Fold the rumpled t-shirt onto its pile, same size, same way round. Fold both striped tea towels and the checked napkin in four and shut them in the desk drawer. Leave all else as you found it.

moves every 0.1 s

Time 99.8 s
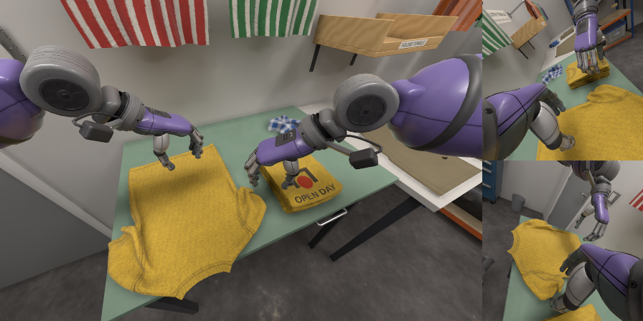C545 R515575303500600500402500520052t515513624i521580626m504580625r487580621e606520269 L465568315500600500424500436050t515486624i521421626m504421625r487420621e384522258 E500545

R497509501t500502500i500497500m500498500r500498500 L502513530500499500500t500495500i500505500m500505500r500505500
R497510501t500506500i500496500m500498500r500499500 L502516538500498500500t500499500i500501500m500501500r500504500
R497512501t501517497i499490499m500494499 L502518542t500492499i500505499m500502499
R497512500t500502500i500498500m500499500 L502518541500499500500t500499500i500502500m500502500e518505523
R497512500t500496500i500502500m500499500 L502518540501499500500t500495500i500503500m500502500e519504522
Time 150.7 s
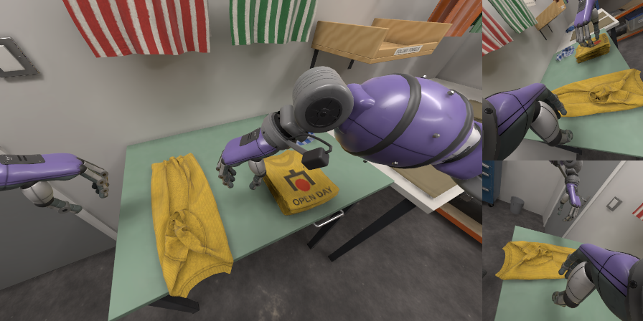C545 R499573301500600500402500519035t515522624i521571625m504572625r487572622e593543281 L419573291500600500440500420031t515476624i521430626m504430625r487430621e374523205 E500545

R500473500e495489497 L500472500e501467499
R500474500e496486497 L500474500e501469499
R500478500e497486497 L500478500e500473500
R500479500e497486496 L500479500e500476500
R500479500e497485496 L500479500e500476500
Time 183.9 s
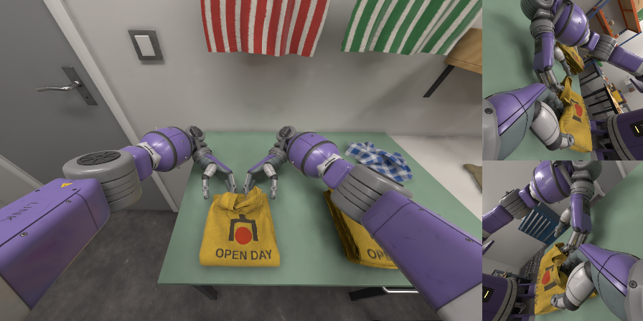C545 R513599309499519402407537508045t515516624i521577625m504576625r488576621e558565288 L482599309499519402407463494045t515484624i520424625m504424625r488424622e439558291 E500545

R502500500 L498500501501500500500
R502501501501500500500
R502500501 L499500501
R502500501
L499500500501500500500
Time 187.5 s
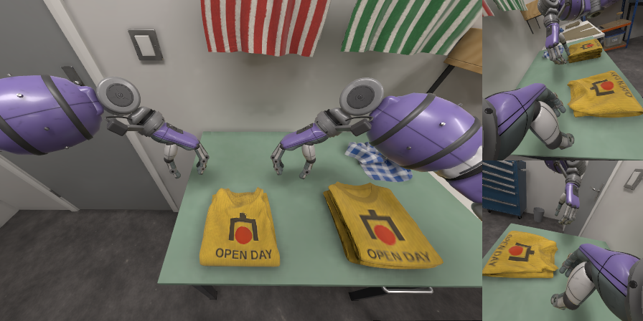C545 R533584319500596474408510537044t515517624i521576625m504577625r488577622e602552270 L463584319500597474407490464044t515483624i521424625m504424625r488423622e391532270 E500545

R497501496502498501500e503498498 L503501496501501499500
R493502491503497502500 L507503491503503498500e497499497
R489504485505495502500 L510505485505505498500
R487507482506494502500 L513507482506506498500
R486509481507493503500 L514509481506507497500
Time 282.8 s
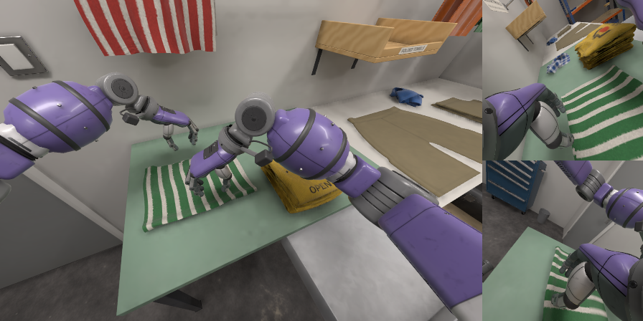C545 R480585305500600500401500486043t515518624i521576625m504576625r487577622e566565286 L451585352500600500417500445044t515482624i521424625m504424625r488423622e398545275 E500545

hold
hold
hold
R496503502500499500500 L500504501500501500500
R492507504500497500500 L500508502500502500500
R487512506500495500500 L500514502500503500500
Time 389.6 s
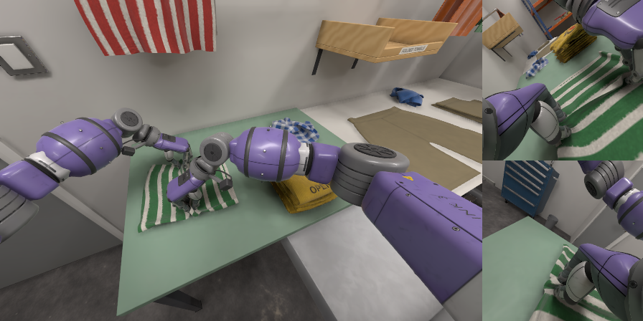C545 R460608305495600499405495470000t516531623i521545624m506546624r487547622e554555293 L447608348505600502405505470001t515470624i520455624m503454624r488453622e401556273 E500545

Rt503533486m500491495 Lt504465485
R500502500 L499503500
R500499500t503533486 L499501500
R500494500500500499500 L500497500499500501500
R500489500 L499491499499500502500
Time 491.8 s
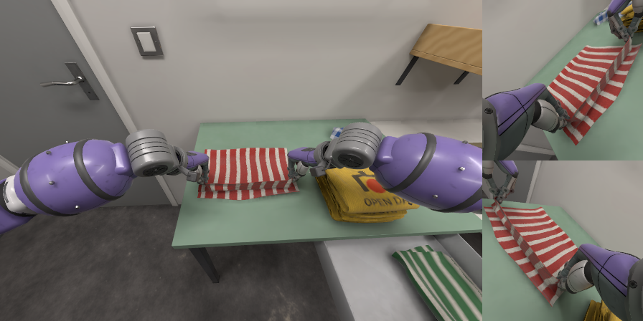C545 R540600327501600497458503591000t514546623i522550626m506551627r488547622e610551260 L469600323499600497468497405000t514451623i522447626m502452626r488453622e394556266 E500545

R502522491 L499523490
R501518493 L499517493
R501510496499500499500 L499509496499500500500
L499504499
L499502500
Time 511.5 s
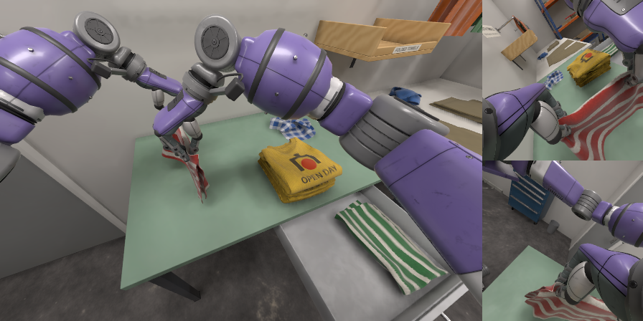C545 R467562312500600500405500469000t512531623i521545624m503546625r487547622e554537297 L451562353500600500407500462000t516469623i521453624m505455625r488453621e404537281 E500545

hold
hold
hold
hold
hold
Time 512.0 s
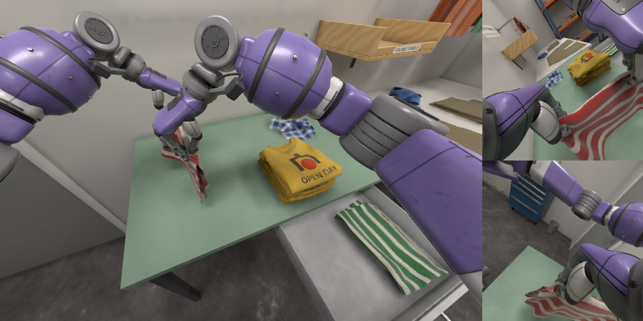C545 R467562312500600500405500469000t512531623i521545624m503546625r487547622e554537297 L451562353500600500407500462000t516469623i521453624m505455625r488453621e404537281 E500545

hold
hold
hold
hold
hold
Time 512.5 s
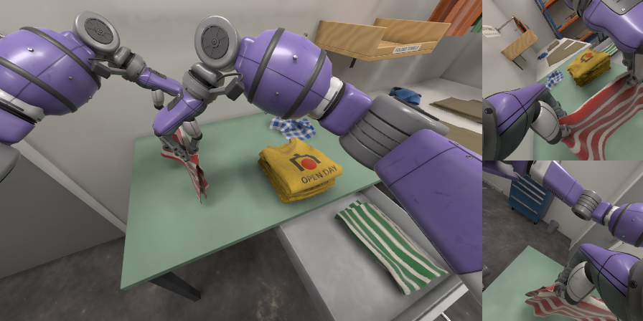C545 R467562312500600500405500469000t512531623i521545624m503546625r487547622e554537297 L451562353500600500407500462000t516469623i521453624m505455625r488453621e404537281 E500545

hold
hold
hold
hold
hold
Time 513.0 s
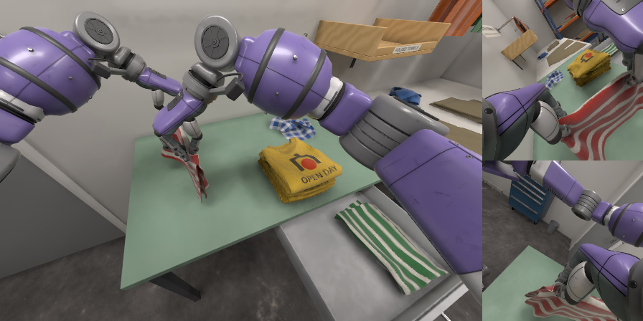C545 R467562312500600500405500469000t512531623i521545624m503546625r487547622e554537297 L451562353500600500407500462000t516469623i521453624m505455625r488453621e404537281 E500545

hold
hold
R505500495 L504500495501500501500
R510501489500501500500 L510501489502500501500e492499495
R516501483500502500500 L517501482503500501500
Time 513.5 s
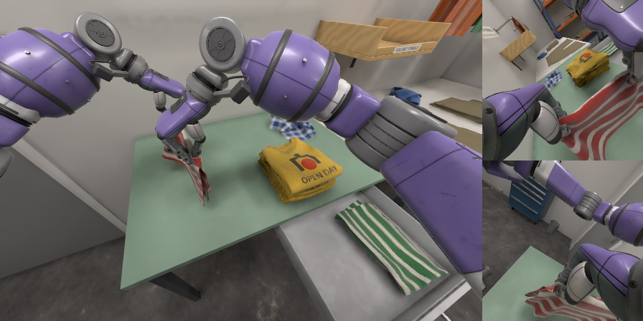C545 R470562309500600500405500470000t512531623i521545624m503546625r487547622e557537296 L454563350499600502407500462000t516469623i521453624m505455625r488453621e403537280 E500545

R521501479 L521500478503500501500
R523501477500502500500 L522501476503500501500
R523501476e529501493 L523501475504500501500
R523501476500502499500 L523502474504501502500
R522501477 L522501475504501502500
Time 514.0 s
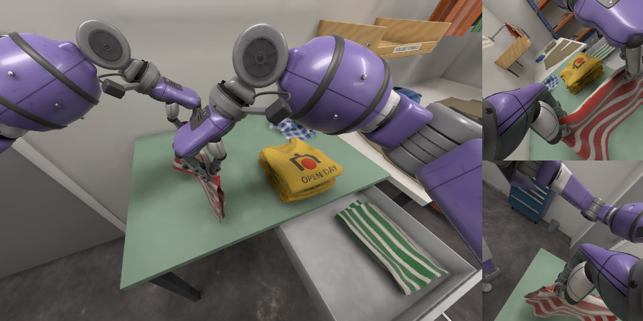C545 R481563298500600501404500473000t512531623i521545624m503546625r487547622e571538293 L464563339496600508407500462000t516469623i521453624m505455625r488453621e397538276 E500545

R523501477499502500500 L523501476504500501500
R522501477499502500500 L522501477503500501500
R518501481 L518501481502500501500
R513500487 L513501486502500501500
R507500493 L506501493
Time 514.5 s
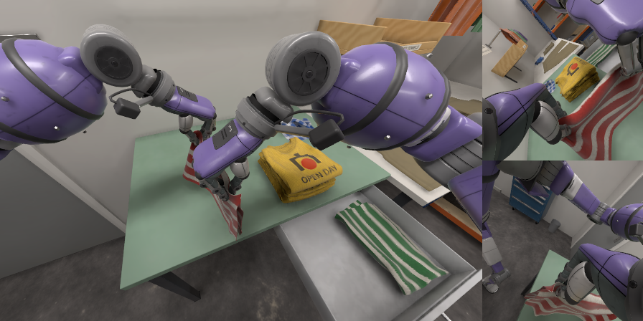C545 R491563288500600500403500475000t512531623i521545624m503546625r487547622e582540288 L474563328494599514407500462000t516469623i521453624m505455625r488453621e396539275 E500545

L502500498
L500500500
hold
R499500500500501500500
hold
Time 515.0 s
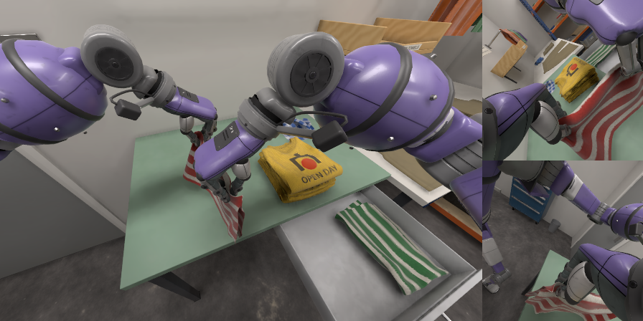C545 R491563287500600500403500476000t512531623i521545624m503546625r487547622e583540288 L475563327494599515407500462000t516469623i521453624m505455625r488453621e397539275 E500545

R500500500 B499499500
B492495500
B480488500
B468480500
B458473500
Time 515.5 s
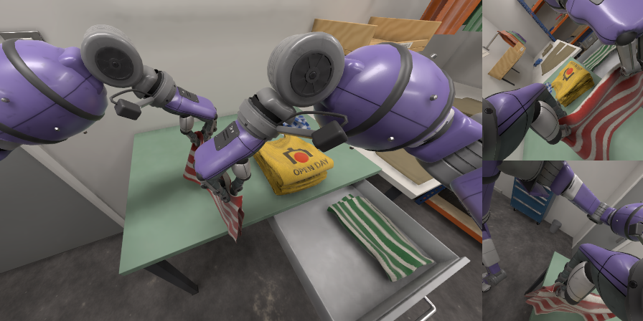C545 R491563287500600500403500476000t512531623i521545624m503546625r487547622e583540287 L475564327494599514407500462000t516469623i521453624m505455625r488453621e397539274 E500545

B450468500
B448467500
R500500500 B448467500
B453470500
B460475501
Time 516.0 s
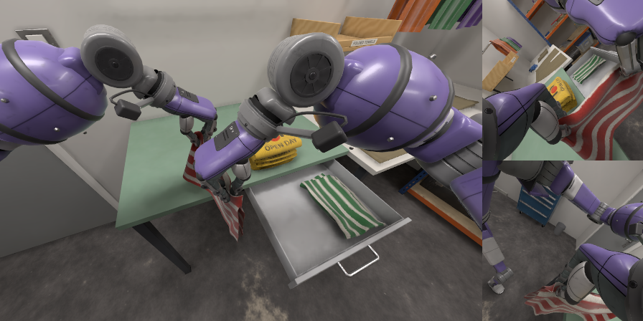C545 R491563287500600500403500476000t512531623i521545624m503546625r487547622e581540291 L475563328494599515407500462000t516469623i521453624m505455625r488453621e395539277 E500545

B470481501
B482488500
hold
B500496500
B502490500
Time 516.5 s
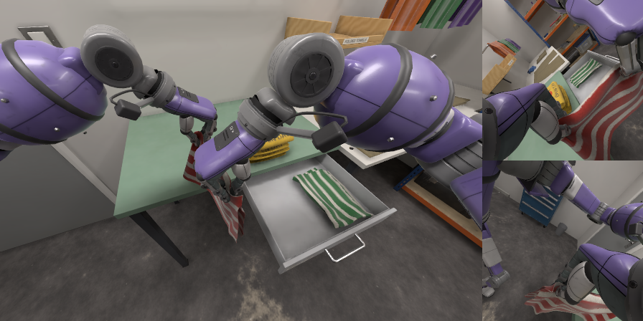C545 R492563287500600500403500476000t512531623i521545624m503546625r487547622e583540287 L475564327494599514407500462000t516469623i521453624m505455625r488453621e397539274 E500545

B501482500
B500475500
B499470500
B500467500
B500465501
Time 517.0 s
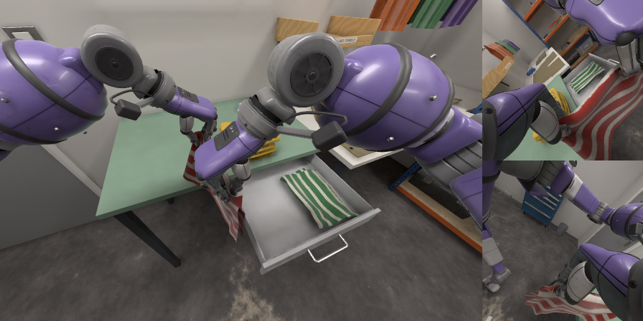C545 R491563287500600500403500476000t512531623i521545624m503546625r487547622e581540288 L475563328494599515407500462000t516469623i521453624m505455625r488453621e395539275 E500545

B500465501
B500467500
B500469500
B501473500
B501477500
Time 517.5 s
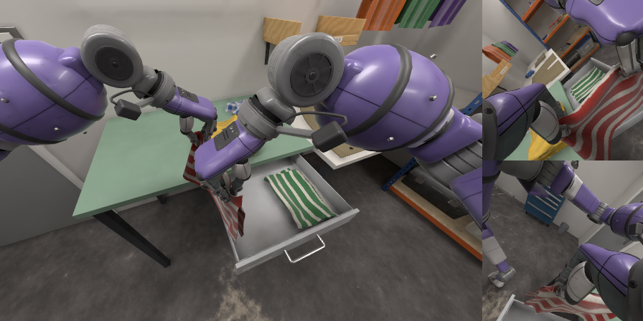C545 R491563287500600500403500476000t512531623i521545624m503546625r487547622e581540288 L475563328494599515407500462000t516469623i521453624m505455625r488453621e395539275 E500545

B500484500
B500490500
hold
hold
hold
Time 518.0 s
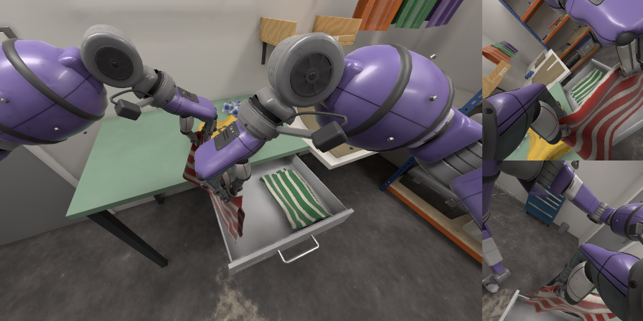C545 R491563287500600500403500476000t512531623i521545624m503546625r487547622e583540288 L475563328494599515407500462000t516469623i521453624m505455625r488453621e397539275 E500545

hold
hold
hold
hold
hold
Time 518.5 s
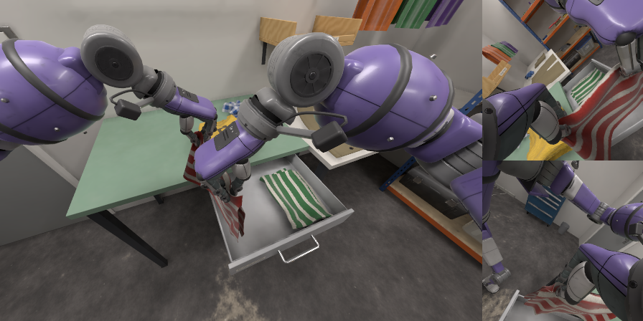C545 R491563287500600500403500476000t512531623i521545624m503546625r487547622e583540288 L475563328494599515407500462000t516469623i521453624m505455625r488453621e397539275 E500545

hold
hold
hold
hold
hold
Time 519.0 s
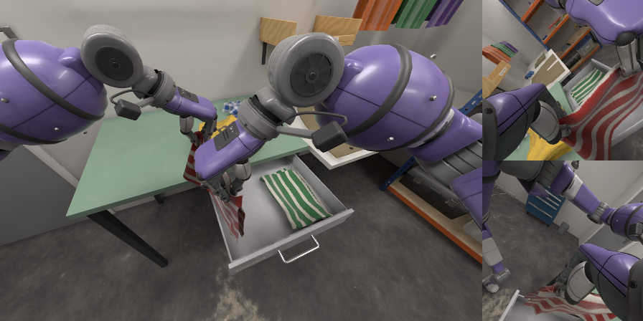C545 R491563287500600500403500476000t512531623i521545624m503546625r487547622e583540288 L475563328494599515407500462000t516469623i521453624m505455625r488453621e397539275 E500545

hold
hold
hold
hold
hold
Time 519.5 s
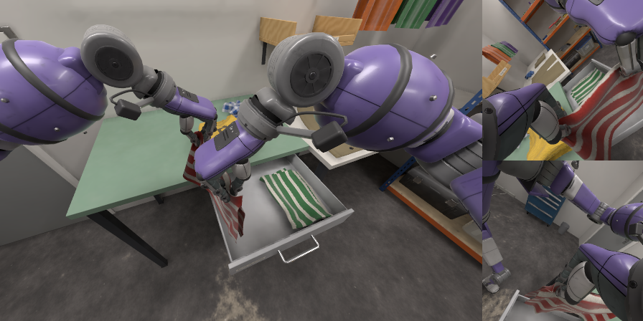C545 R491563287500600500403500476000t512531623i521545624m503546625r487547622e583540288 L475563328494599515407500462000t516469623i521453624m505455625r488453621e397539275 E500545

hold
hold
hold
hold
hold
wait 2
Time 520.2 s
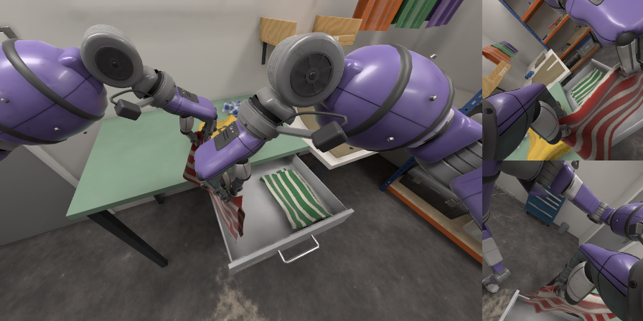C545 R491563287500600500403500476000t512531623i521545624m503546625r487547622e583540288 L475563328494599515407500462000t516469623i521453624m505455625r488453621e397539275 E500545

hold
hold
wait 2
R504504501 L504503501
R508508501 L508507502
R513513502 L513513502
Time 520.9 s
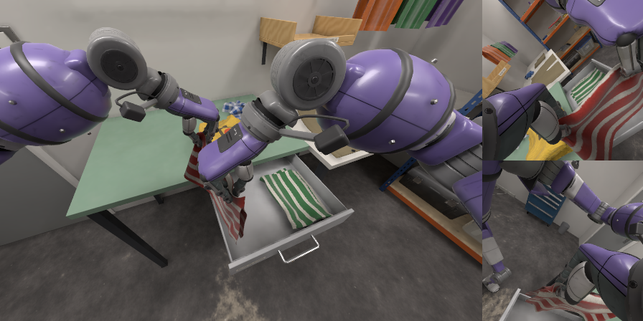C545 R493565287500600500403500476000t512532623i521545624m503546625r487547622e585541287 L477565328494599515407500462000t516469623i521453624m505455625r488453621e398539276 E500545

R516516504 L516517503
R517518504 L517518504
R517519504 L517519505
R515520505 L515520505
R514521506 L514521505
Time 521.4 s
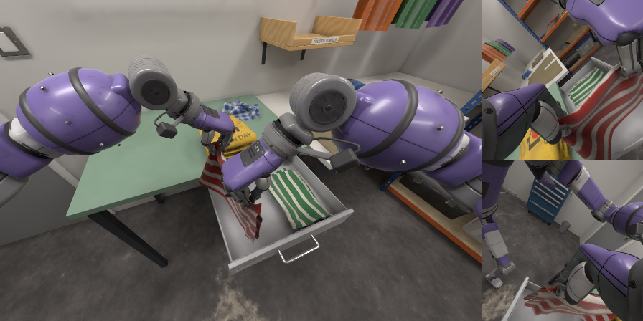C545 R501574290500600500403500476000t512532623i521545624m503546625r487547622e592547281 L485574330494599514407500462000t516469623i521453624m505455625r488453621e403544279 E500545

R513521507 L512522506
R512521507 L512521507
R511521506 L511521507
R510522506 L510523506
R507523506 L507523506
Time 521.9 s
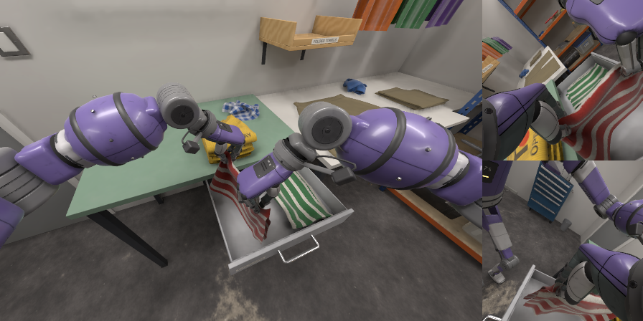C545 R508586293500600500403500476000t512532623i521545624m503546625r487547622e597552275 L491586334494599514407500462000t516469623i521453624m505455625r488453621e409550282 E500545

R503524504 L503523504
R495522501e498507499 L495522501e496506495
R488519497 L487519496
R481513494 L481513494
R478509492 L479510492
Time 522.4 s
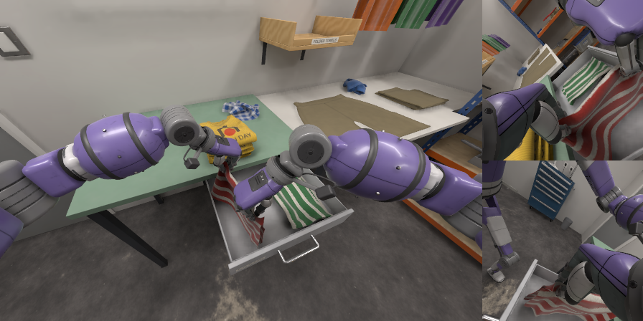C545 R505596293500600500403500476000t512532623i521545624m503546625r487547622e595557275 L489596334494599515407500462000t516469623i521453624m505455625r488453621e406554278 E500545

R477505491 L477506491
R478503491 L477503491
R481502492 L481501492
R486501494 L487500495
R493500496 L493500497
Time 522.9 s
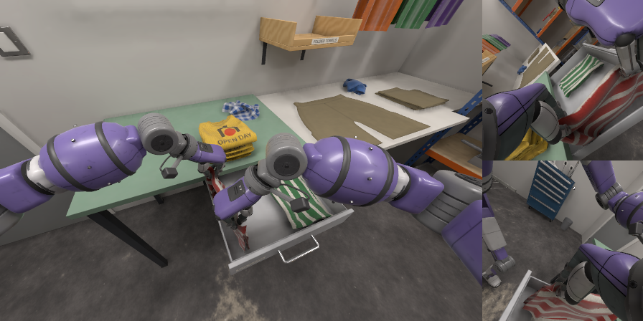C545 R494599289500600500403500476000t512532623i521545624m503546625r487547622e587560280 L478598329494599515407500462000t516469623i521453624m505455625r488453621e398554271 E500545

hold
hold
hold
hold
hold
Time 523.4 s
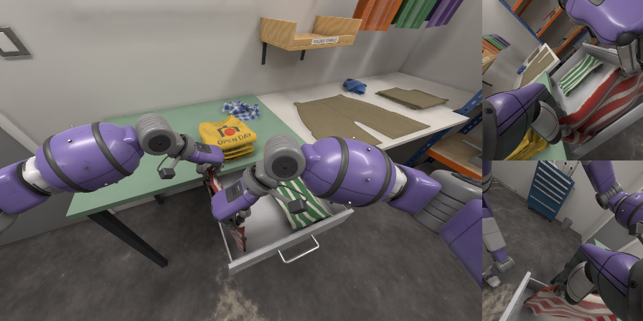C545 R493599288500600500403500476000t512532623i521545624m503546625r487547622e587560280 L477599329494599515407500462000t516469623i521453624m505455625r488453621e397554271 E500545

hold
hold
hold
hold
hold
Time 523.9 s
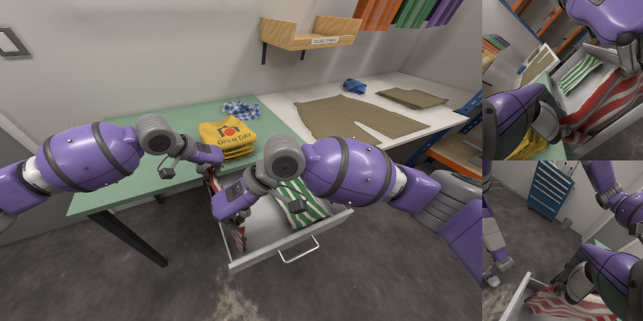C545 R493599288500600500403500476000t512532623i521545624m503546625r487547622e587560280 L477599329494599515407500462000t516469623i521453624m505455625r488453621e397554271 E500545

hold
hold
hold
hold
R503502502 L503502501
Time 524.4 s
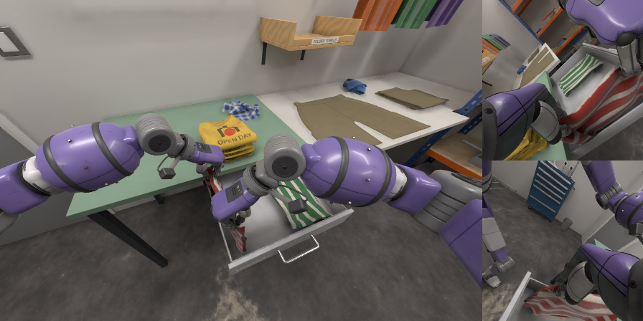C545 R493599288500600500403500476000t512532623i521545624m503546625r487547622e587560280 L477599329494599515407500462000t516469623i521453624m505455625r488453621e397554271 E500545

R508504504 L507504503
R513506505 L513506505
R517507507500500501500 L517507507
R519506508 L519506508500500501500
R519505508499500502500 L519505508499500502500
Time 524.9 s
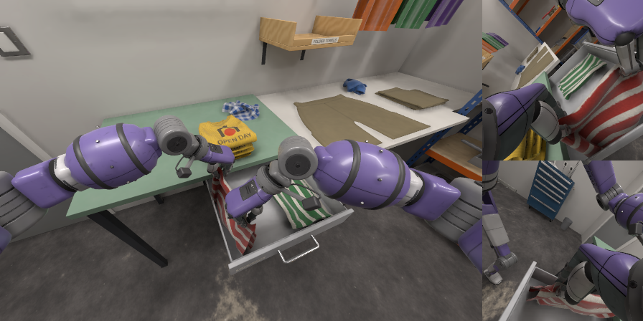C545 R500601291499600500403499476000t512532623i521545624m503546625r487547622e592560276 L484601332493599514407499462000t516469623i521453624m505455625r488453621e403556275 E500545

R519505508499500503500 L519505508499500503500
R519506508500500503500 L519506508499500503500
R519508507499500503500 L519507508499499503500
R518509507499500504500 L518508508499499504500
R517510507499500505500e512499488 L517509507499499505500e522498513
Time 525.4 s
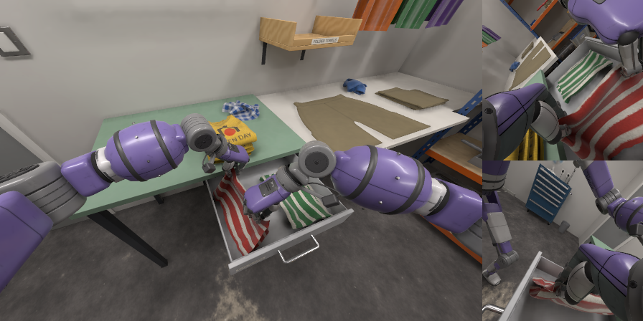C545 R511606296492600498403492476000t512532623i521545624m503546625r487547622e599561269 L494605336486598511408492462000t516469623i521454624m505455625r488453621e415558282 E500545

R517510508499500505500 L517511507498499505500
R517511508499500506500 L517512507498499505500
R517513507498500507500 L517513507498499506500
R516514507498500507500 L516513507498499507500
R515515507498500507500 L515514507498499507500
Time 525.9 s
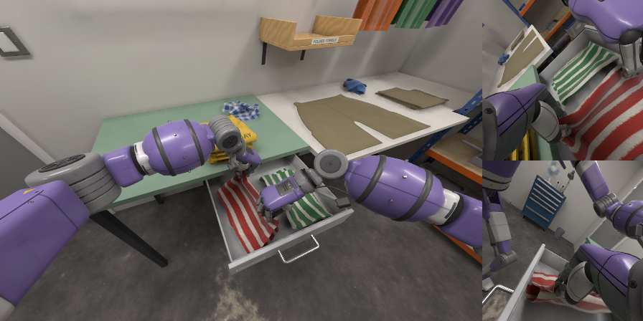C545 R518611299482598495405481476000t512532623i521545624m503546625r487547622e604562262 L502611340477597507410481461000t516469623i521454624m505455625r488453621e428558289 E500545

R514515506498500507500 L514515507497499507500
R514515506499500507500 L514515506497499507500
R513516506499500507500 L513515506498499507500
R513517506498500507500 L513516506498499506500
R512517505498500506500 L513517506498499506500
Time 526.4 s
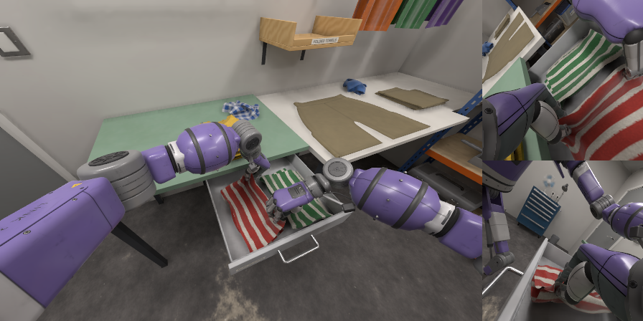C545 R525620303468594492409467477000t512532623i521545624m503546625r487547622e604567258 L509620343464593501414467460000t516469623i521454624m505455625r488453621e444558291 E500545

R512517506499500506500 L512517505498499506500
R512518505499500505500 L512517505499499505500
R511517505499500503500 L511517505499499503500
R508513504499500502500 L509514504499500502500
R506510502 L506510503
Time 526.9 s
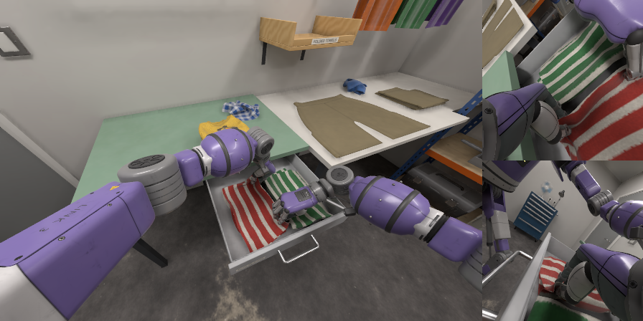C545 R531629305461592490411460478000t512532623i521545624m503546625r487547622e601571257 L514629345458591498417460460000t516469623i521454624m505455625r488453621e460560291 E500545

R504505501 L503505501500500501500
L501502500
hold
hold
R501500501500500501500t507533487 L501499500t503469487i497519490
R502499501t506525491i499492495m501498497r500505500 L502499501t502476492i498510495m499502497r499495501
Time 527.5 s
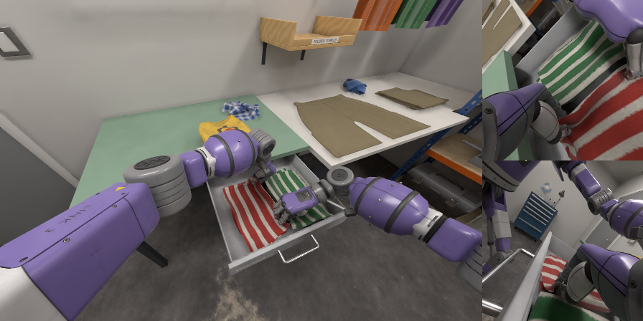C545 R532629305461591490411459478000t512532623i521545624m503546625r487547622e601572257 L515629346457590498418460460000t516469623i521454624m505455625r488453621e462560290 E500545

R502499501t504507499i500509501m500512501r500510500 L502498501t500493499i500491502m499489500r500489501
R502498501t503495501i500518502m500519501r500522502 L502498501t500504501i501481501m499483501r499477502
R502498501t503491501i499520501m501516500r500516500 L502498501t500508501i502481500m500480501r500482501
R502498501t502488502i499517500m501512500 L503499501t499511501i502484499m500485500r500490499
R502499501t500494501i499508500r500503498 L502499501t500505501i501493500m500493500
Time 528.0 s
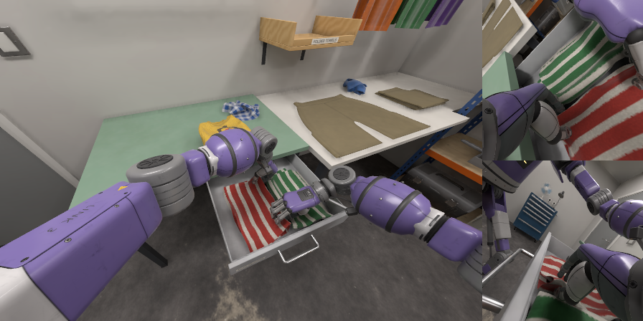C545 R533628306460591490411459478024t515527624i521566625m504566625r487567622e601572257 L516629346457590498418460460025t515473624i521433625m504433625r487432623e464559290 E500545

R502499501t500499500i500502500m500502500 L502499501i500499500
R502499501i500499500 L502498501
R502499500 L502498501
R502499500i500499500
L501500500
